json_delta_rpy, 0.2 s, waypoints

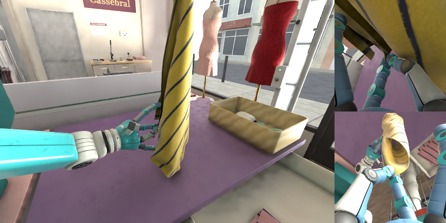R 503 -234 1290, 13 0 -99, -99 -6 -13, 0, tips 0 -2 123, 75 0 121, 0 5 127, -75 0 122. L 531 -177 938, 22 -97 -8, -98 -22 -2, 0, tips 0 1 124, 75 0 122, 0 -6 128, -78 0 121. Base. Head -25 24. Camera 158 -39 1170, 83 -39 -41, -42 -91 0

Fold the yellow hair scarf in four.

{"right": {"position": {"x": 2.1, "y": 0.6, "z": -0.8}, "rotation": {"roll": 0.0, "pitch": 0.2, "yaw": 0.0}, "thumb": {"thumb_x": 0.0, "thumb_y": 24.6, "thumb_z": -19.4}, "index": {"index_x": 0.1, "index_y": 0.0, "index_z": -0.1}, "middle": {"middle_x": 0.0, "middle_y": -43.2, "middle_z": -35.8}, "ring": {"ring_x": 0.2, "ring_y": 0.0, "ring_z": -0.7}}, "left": {"position": {"x": 1.9, "y": 0.7, "z": -1.1}, "rotation": {"roll": 0.0, "pitch": 0.1, "yaw": 0.1}, "thumb": {"thumb_x": 0.0, "thumb_y": -26.4, "thumb_z": -20.9}, "index": {"index_x": 0.1, "index_y": 0.0, "index_z": -0.1}, "middle": {"middle_x": 0.0, "middle_y": 43.5, "middle_z": -35.8}, "ring": {"ring_x": 1.2, "ring_y": 0.0, "ring_z": 0.0}}, "base": {"forward": 0.5, "left": 2.9, "turn_left": -3.5}, "head": {"pan": 0.0, "tilt": -0.1}}
